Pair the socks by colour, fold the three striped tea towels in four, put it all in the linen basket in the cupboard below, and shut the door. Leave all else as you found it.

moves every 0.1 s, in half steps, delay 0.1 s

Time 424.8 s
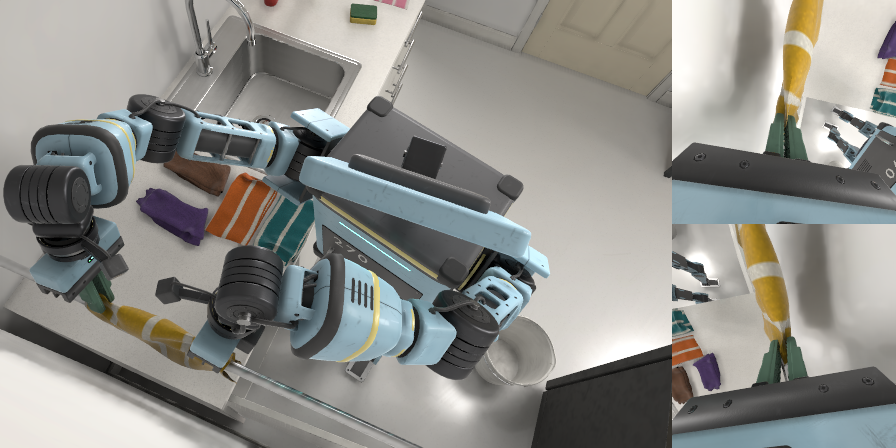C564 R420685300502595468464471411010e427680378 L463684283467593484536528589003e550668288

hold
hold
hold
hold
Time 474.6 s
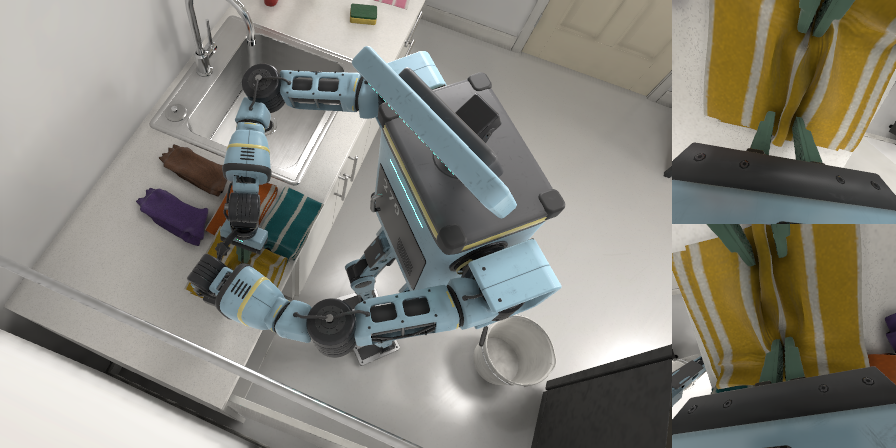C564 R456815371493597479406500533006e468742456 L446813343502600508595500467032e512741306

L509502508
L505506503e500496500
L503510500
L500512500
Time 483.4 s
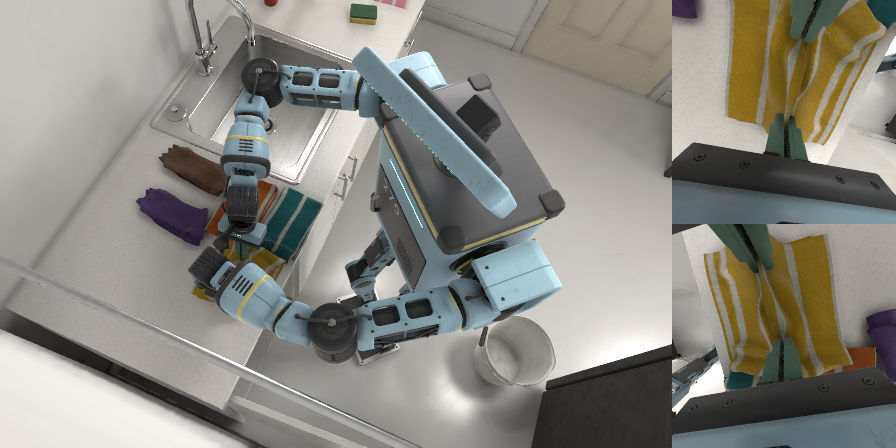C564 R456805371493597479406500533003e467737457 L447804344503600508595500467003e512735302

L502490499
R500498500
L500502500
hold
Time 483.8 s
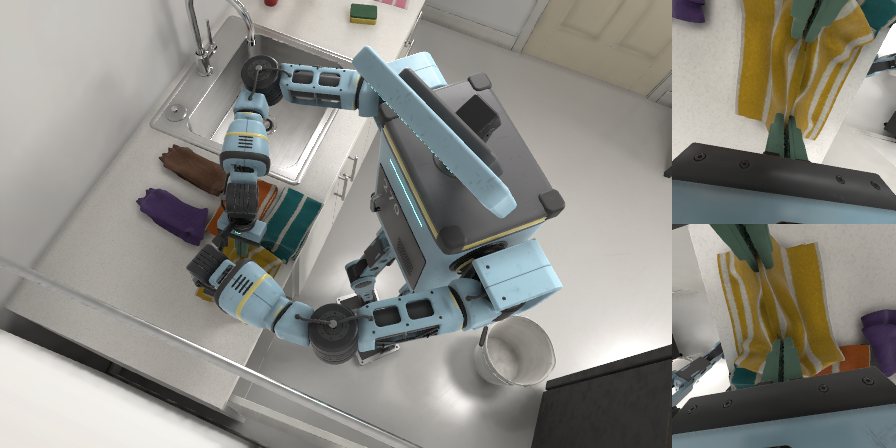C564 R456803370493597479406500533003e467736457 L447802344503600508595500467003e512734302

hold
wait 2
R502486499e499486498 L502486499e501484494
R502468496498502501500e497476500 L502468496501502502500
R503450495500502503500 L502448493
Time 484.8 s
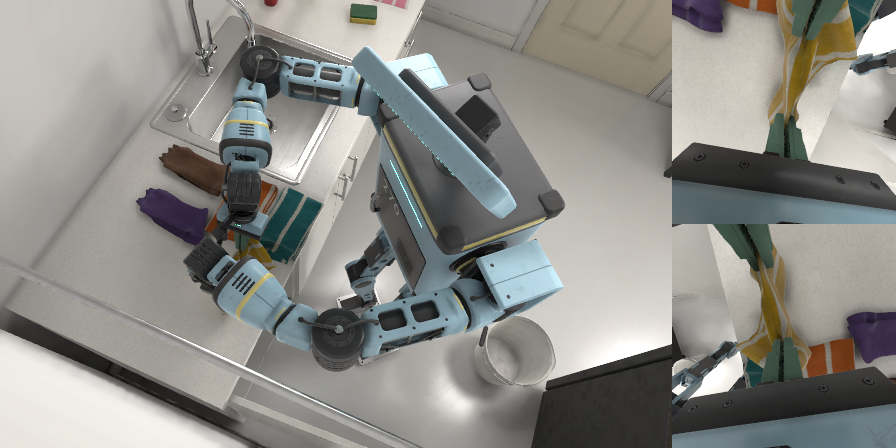C564 R457786369490597478406498534003e466727457 L448784342501600509594502466003e513724297

R505466493 L503466495501500502500
R519482485501500502500 L514484486501500504500e513482471
R532494473501502504500 L530496473501502504500
R550500456502502509500 L545500457502502506500
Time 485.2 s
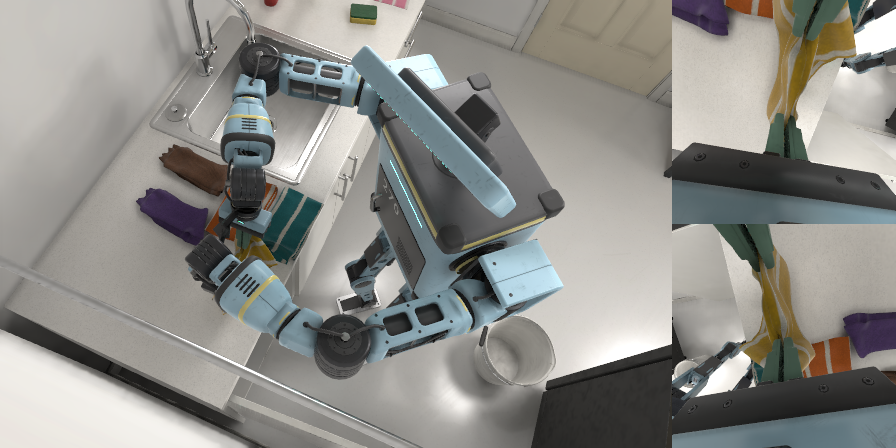C564 R460780365487597479407495535003e466724454 L451780339498600510593505465003e516720290

R562502449502502509500e493488438 L557502450504502507500
R566500451502502509500e498486434 L563500451505502509500
R566500454500502510500e499490433 L562500456505502509500
R565500459500502510500e504492432 L562500462504504507500
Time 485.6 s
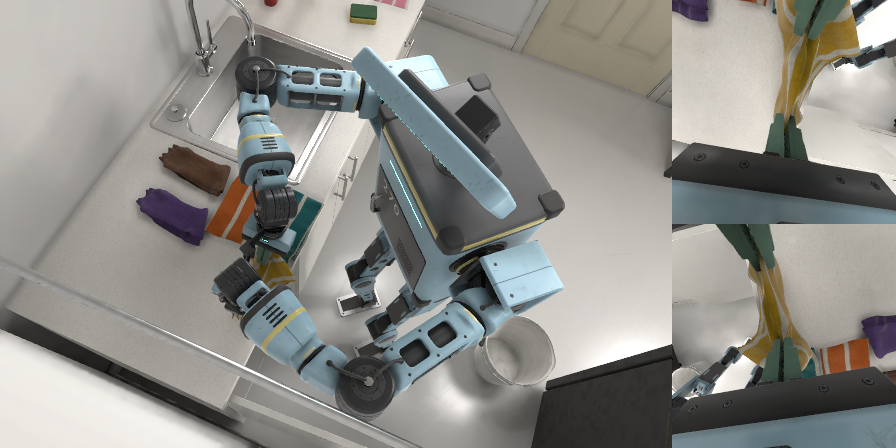C564 R474780354479596480408488536003e465722439 L464780328491599513592513464003e527720271

R564504465501502507500e505496434 L562504465502504506500
R570510466e507502440 L566510467501502502500
R573524469498500494500e508516444 L573524469498500494500
R565540475497500490500 L564540473497500490500
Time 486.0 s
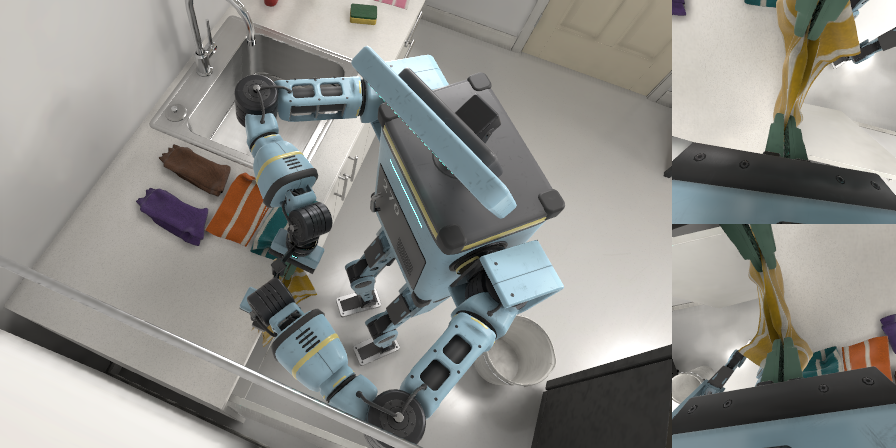C564 R489783347477595480408486537003e466723426 L479782321490599513592514463003e539721259

R549556481495500488500 L549556481495500488500
R525568490494500489500 L525568490495500488500
R506572495495500491500 L507572496497500490500e488528510
R497562500496500493500 L500562500498500494500e485522513
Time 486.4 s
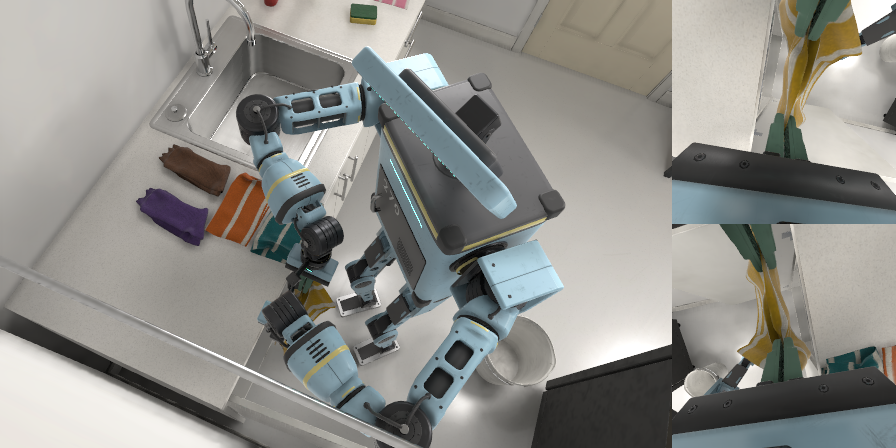C564 R496797344485596477408494538003e467733423 L486796318499599510592505462003e540727258

R498546501 L497544500497500497500
R500526500 L500526500
hold
hold
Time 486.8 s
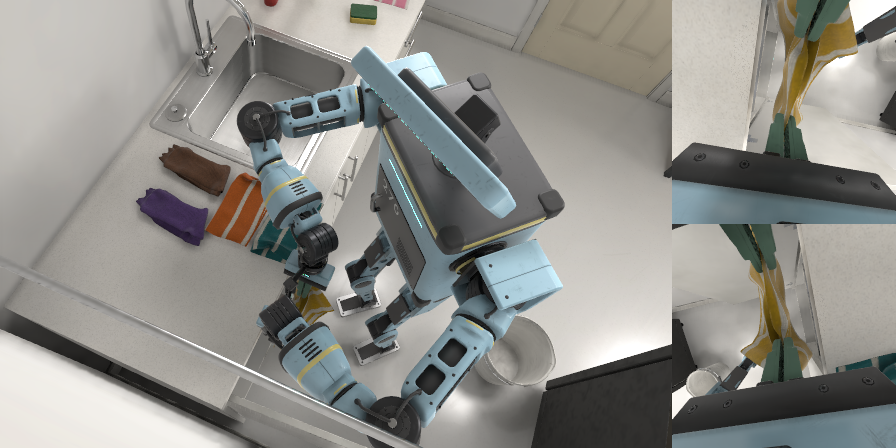C564 R496803344486596476408496538003e467737424 L485803318500600509593503462003e538729260

hold
hold
hold
R498498501
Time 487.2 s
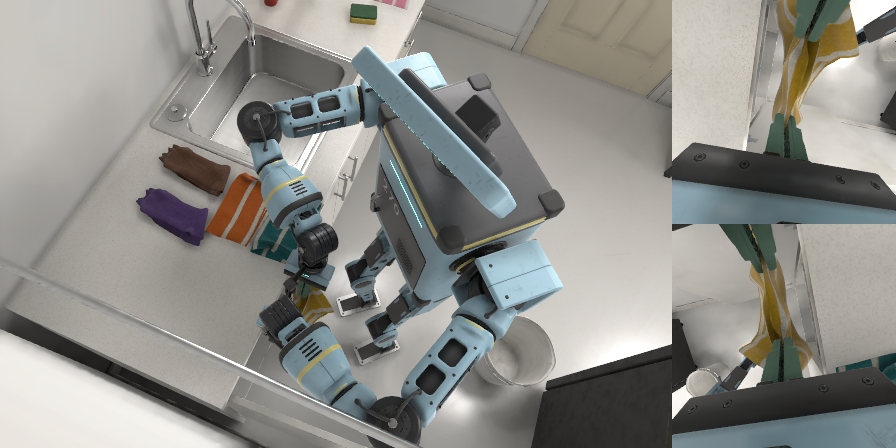C564 R496803344486596476408496538003e467737424 L485803318500600509593503462003e538729260

R500496503 L497500500
hold
R500498500 L500500500
hold
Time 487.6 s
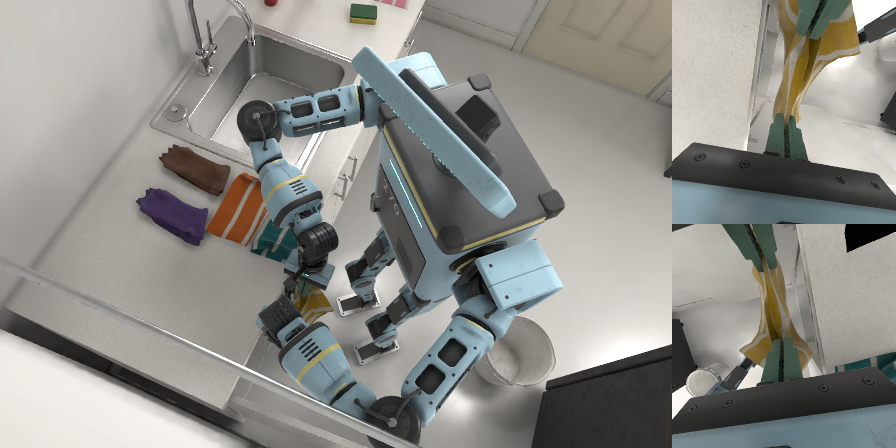C564 R496803344486596476408496538003e467737424 L485803318500600509593503462003e538729260

hold
hold
hold
hold
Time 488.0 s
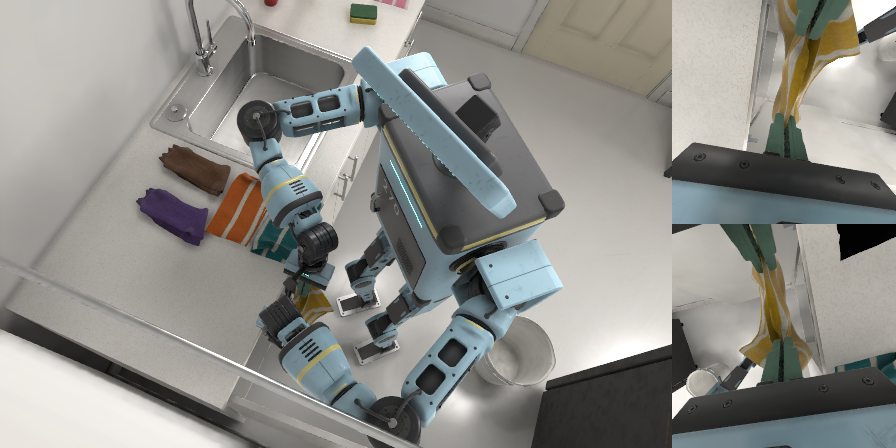C564 R496803344486596476408496538003e467737424 L485803318500600509593503462003e538729260

hold
hold
hold
R490506503500500497500 L490504503
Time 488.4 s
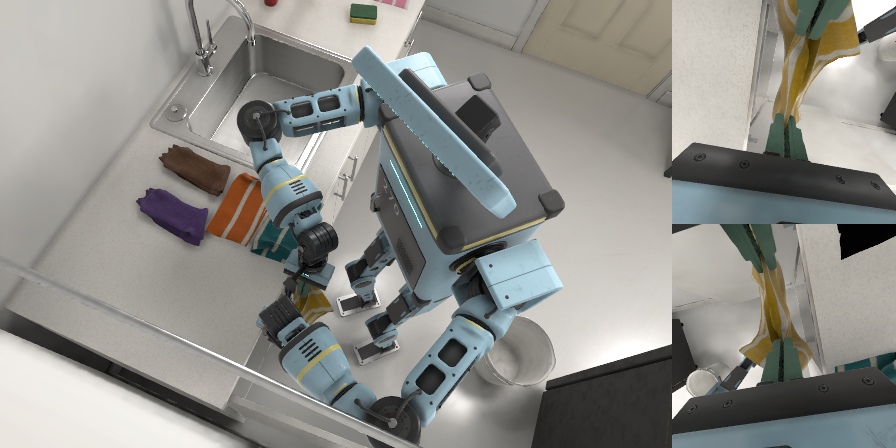C564 R496803344486596476408496538003e467737424 L485803318500600509593503462003e538729260

R478510508 L479508509
R467514514 L467512514499500498500
R459516516499500498500 L460514517497500497500
R456516516497500497500 L457514517
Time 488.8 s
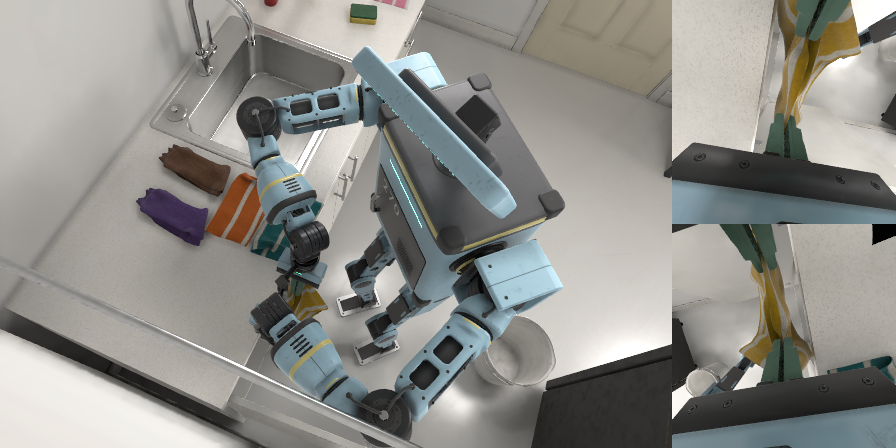C564 R489806346488596475407498538003e466738430 L479805321502600509593502462003e532731265

R457514517 L457514517499500498500
R457514517500500497500 L457514517
R454514517500500497500e497496528 L457512517499500498500
R454512517 L454510517
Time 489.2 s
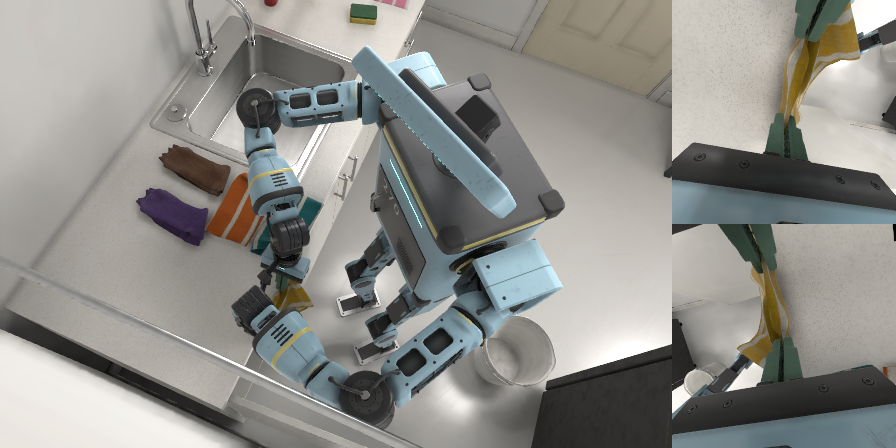C564 R480809350490596475407500538003e466739437 L469808325503600508593500462003e526734273

R456508518 L454510517
R454508520 L456510518
R454508517 L454510520
R454510517 L454508520
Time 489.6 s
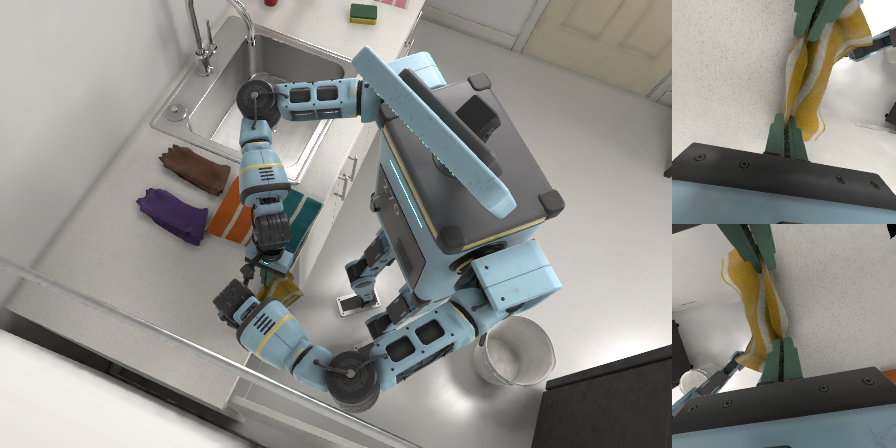C564 R470811354490596475407501538003e466739442 L459810329504600508593500462003e520737283

R454510520 L454510517e477506550
R454510520 L454510517
R457508517 L454510517
R465508514 L463510515
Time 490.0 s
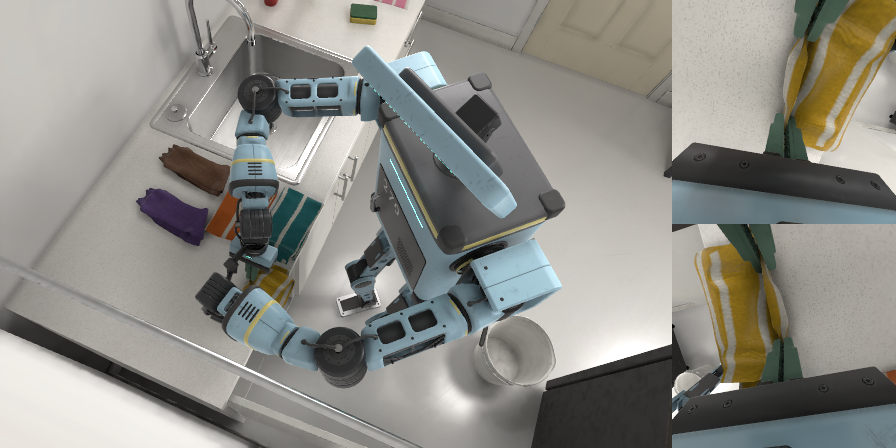C564 R460813358491596475407501538003e466739446 L449812333504600508593500462004e515739295

R475508510 L475510510
R487506506
hold
L499504498
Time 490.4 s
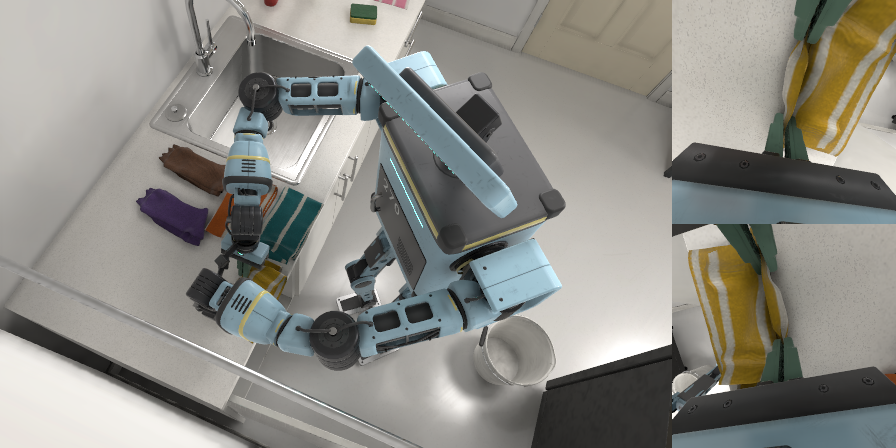C564 R457813360491596474407501538003e466740448 L446813334503600508593500462004e513740300

hold
R498502501500500500510 L499506498500500500510
R496502501500500500506 L496506498500500500505
R494502502501500502512 L493502501500500500503
R494498502 L493496504
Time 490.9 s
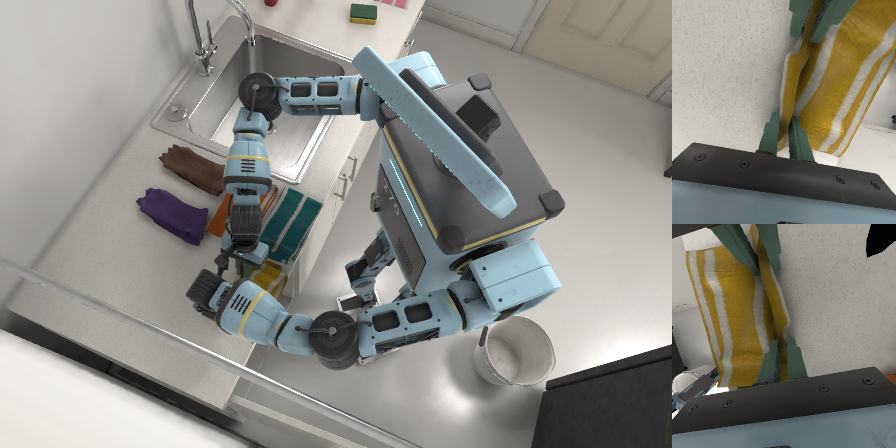C564 R456814360491596474407501538008e466740448 L446814334504600508593500462009e513741301

R493498504500500500514 L493498504501500502514
R493500504 L493500504
R491496502 L493496504500500500503
R490474503 L491474505
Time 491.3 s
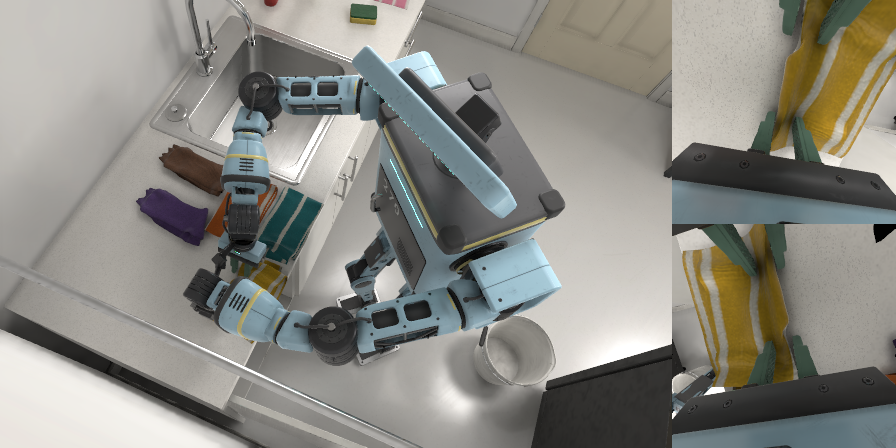C564 R455814361490596475407501538025e466740448 L444813335503600508593500462028e512741304

R489450506500500500505e496468508 L488450505500500500504
R494438505500502500500e496460508 L490440503501494502500
R497442505502504499500 L495444504501486502500
R499450506502508499500 L497452503501478504500
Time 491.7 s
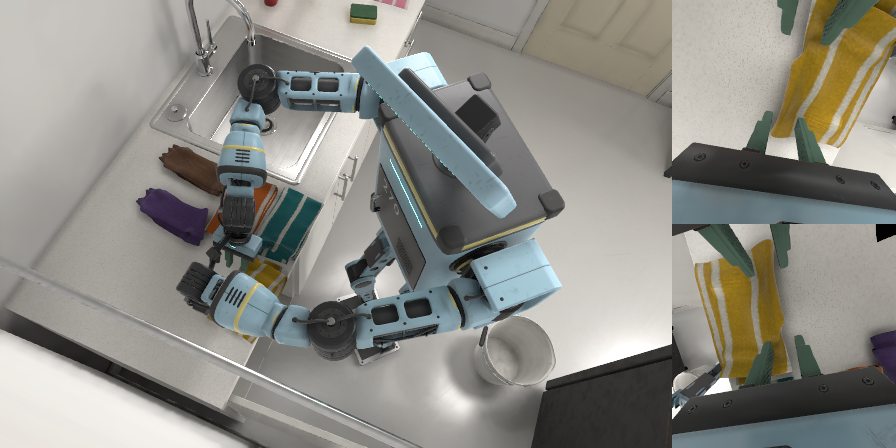C564 R453803362490596475408501539030e466733450 L442803336502600509594501465032e512735303

R501458507502510499500 L498462501502470506504
R506464511502510499500 L503470500504468505500e509476470
R509464514502510499500 L501470502505468506500e509474470
R510466518502510499500 L504472502504468507500
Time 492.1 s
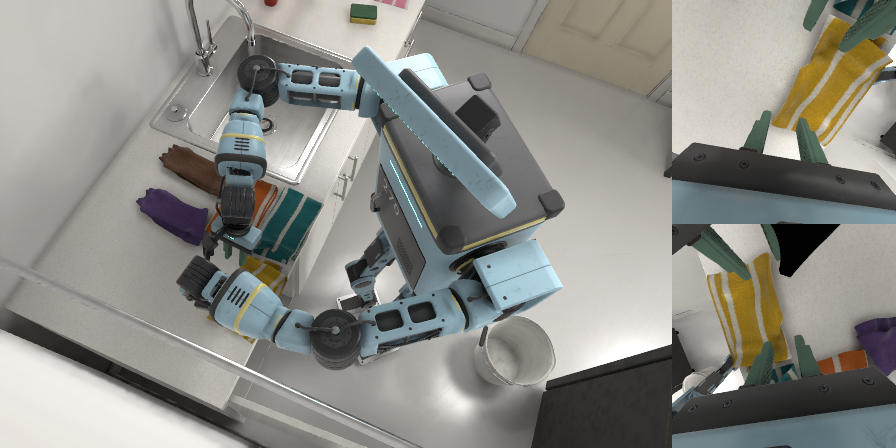C564 R453794363489597477411501545030e466728453 L442794336496599510599505486036e513729296

R513472523502510499500 L507476502502466506504
R518474524503510500500 L508478501504468505500
R520476528503510500500 L510478500505468506500
R523478528502510499500 L514482499504468507500
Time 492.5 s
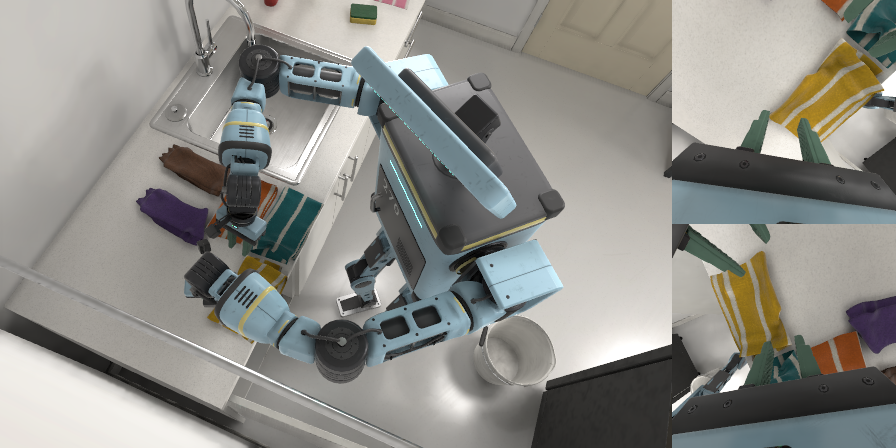C564 R456787369487597479415500552030e466725457 L443789336489599511599510511040e516726290

R527480530502510499500 L517484499502468506503
R531484534503510497500 L520486499504466505500e515480474
R535486536502510499500 L523488497504466505500e516478472
R539488538502510499500e510484531 L527490496504468505500e519482469
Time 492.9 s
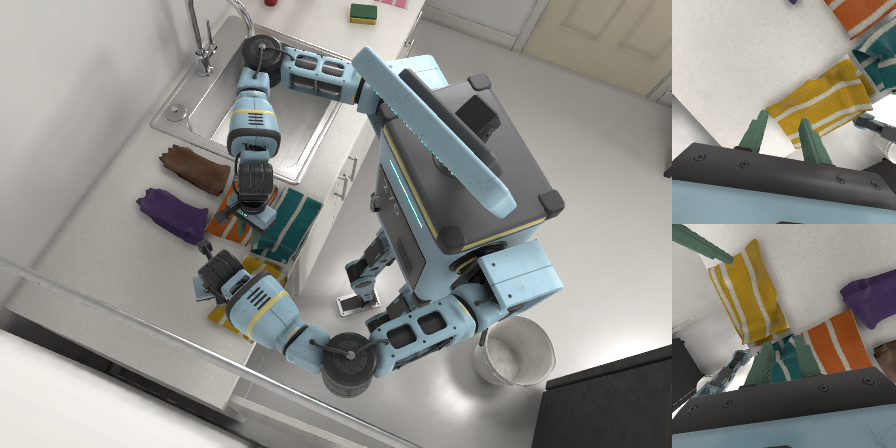C564 R463783375487597481419500558030e468722463 L447785336481598510592514536043e519721284

R543492540503510497500 L532492495505468506504
R549492540502510499500 L536492494504466507500
R552496540502510499500 L539498491502468506500
R544498534502508499500 L533498493503476503500
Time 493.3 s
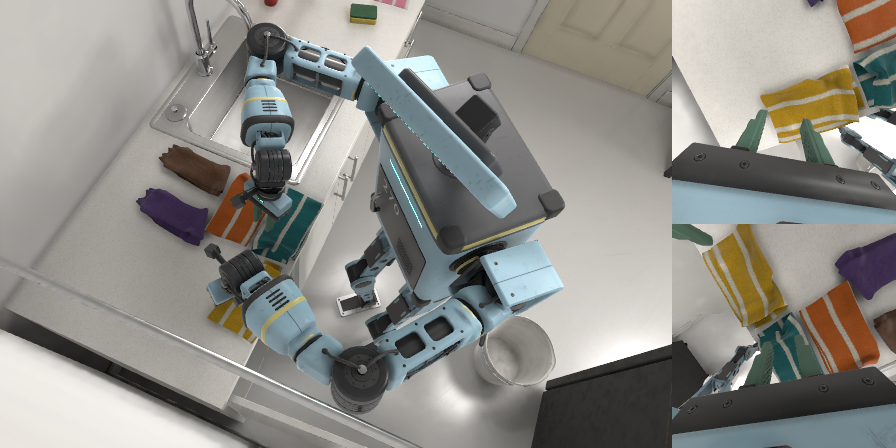C564 R473781384486597483424500565030e470721470 L454784335474596507580517558047e523719277

R532500523502506499500 L525498495501482502500
R515502511
R505502503
L500500500
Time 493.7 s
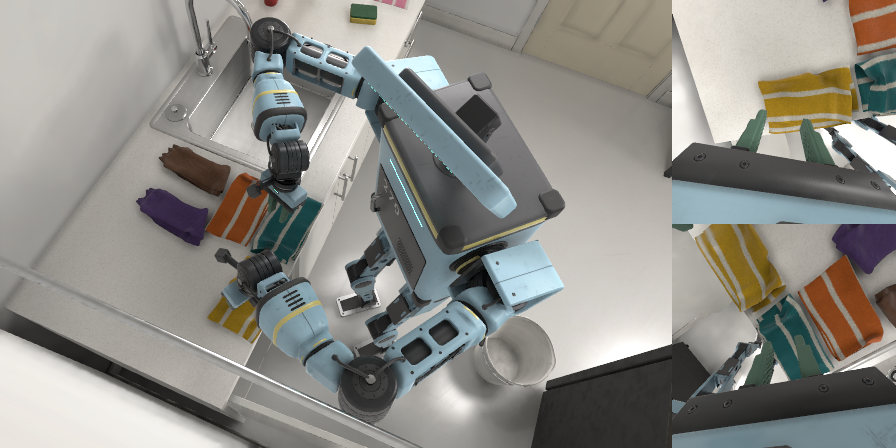C564 R478781388485598484426500568030e471721472 L459783334472596504572518567047e525718275

hold
hold
hold
R499500498 L499502498
hold
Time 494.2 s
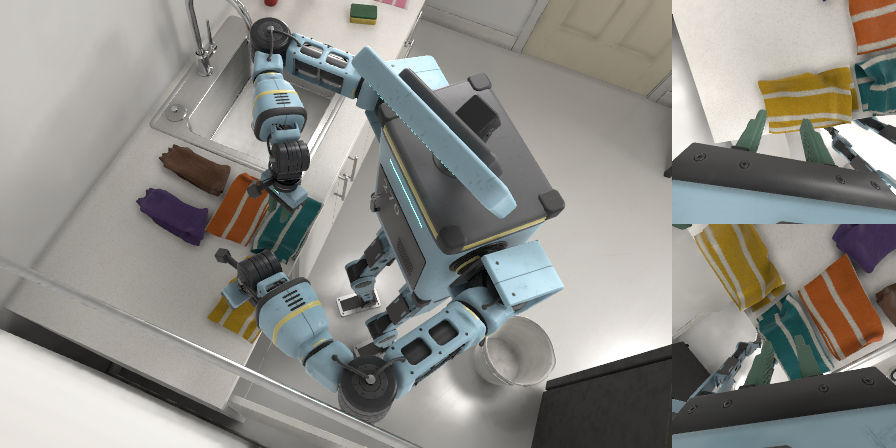C564 R478781388485598484426500567030e471721472 L459783334472596505573518566047e525718275

R499500498 L499502498
hold
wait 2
B498499493
B495498482
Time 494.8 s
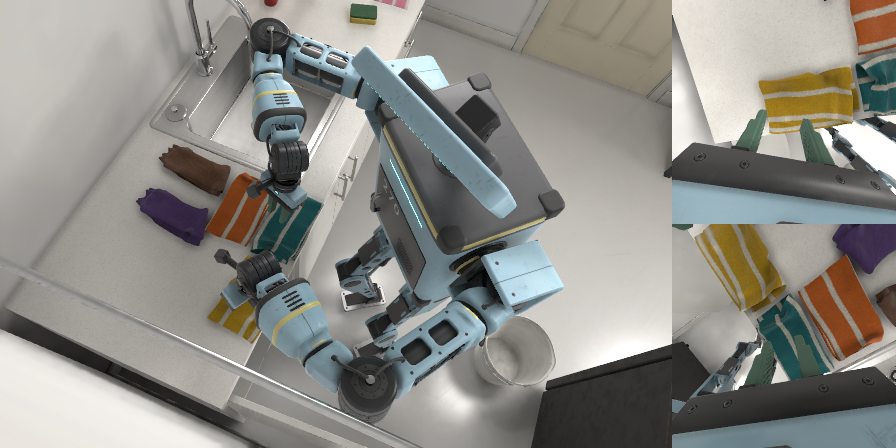C564 R478781388485598485426500568030e472721473 L458784334472596505573518566047e524718275

B492496469
B489495458
B486494447
B483493438
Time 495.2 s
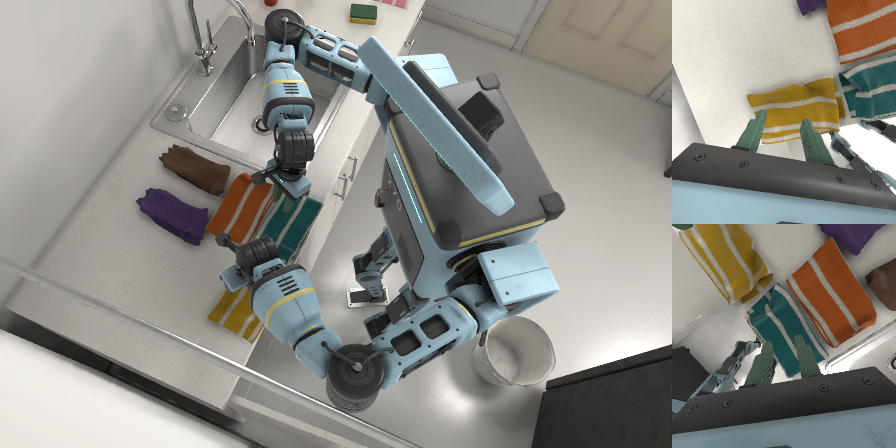C564 R482781401484598486434500575030e487721487 L457784349473596508579518558047e515718285

B482493431
B481493428
R500500500 B480492425
B480492425
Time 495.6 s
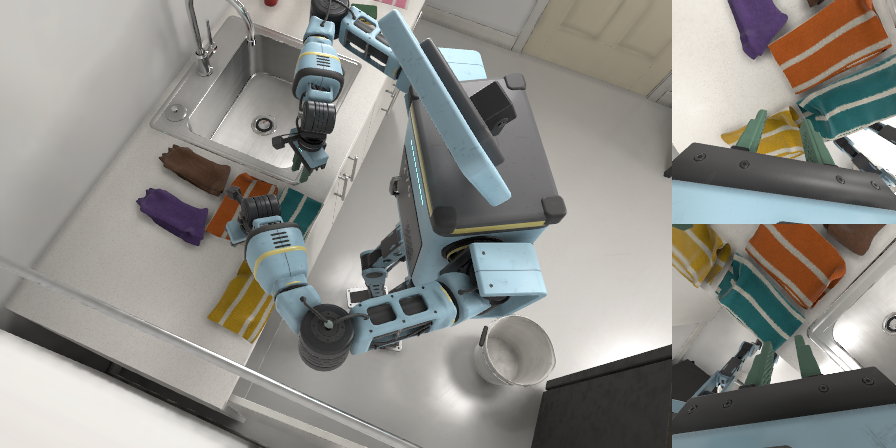C564 R495781425481598490451500587030e519721509 L459784379475596513590518540047e502718305

B480492427
B482493432
B484493438
B486494446
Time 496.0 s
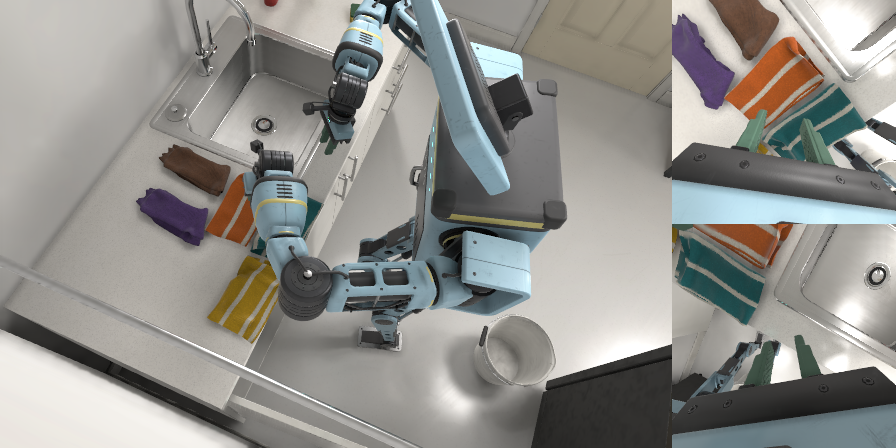C564 R513781446479598494471500596030e553721522 L468783409479596518596518520047e494718327

B488495456
B492497468
B495498481
hold
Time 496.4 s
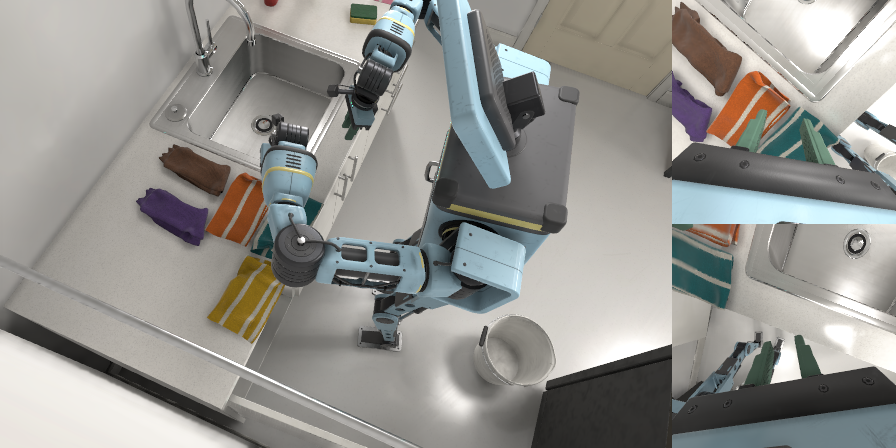C564 R525781456479598496483500599030e571721526 L476783425481596520598518508047e492718338

L497502500
hold
hold
hold
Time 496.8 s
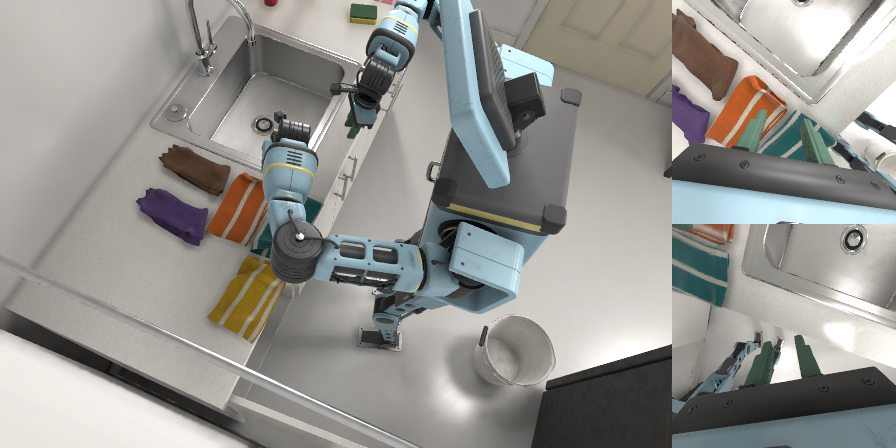C564 R525781456479598497483500599030e571721526 L476784425481596521598518507047e492718338

R509494521 L505494496500494500500
R520496543502502499500 L509490492500486500504
R531506563502504496500 L514494489499480498500
R540516576501504492500 L517504486499474496500
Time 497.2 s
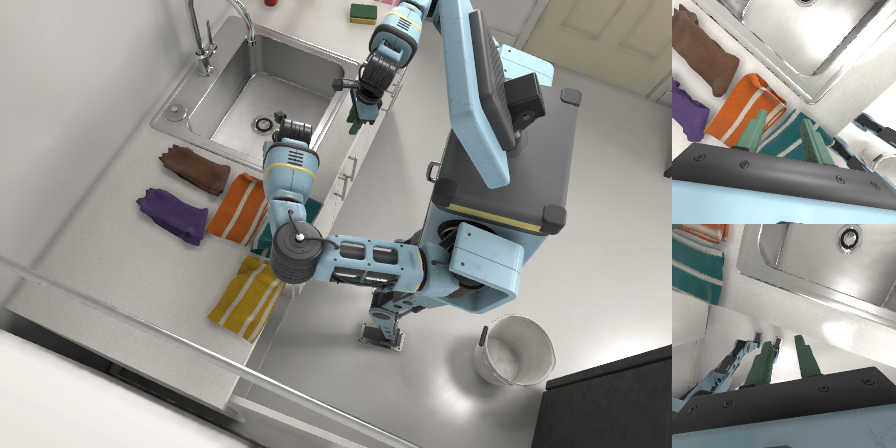C564 R528780462480598498484499599030e580721531 L478782424480596519597518514051e492717337

R542520579502504490500 L517510486499472493500
R544520578502504490500 L517510486498472494503
R545522574501504492500 L518512488498472494500
R546526571501506492500 L520512489499472496500
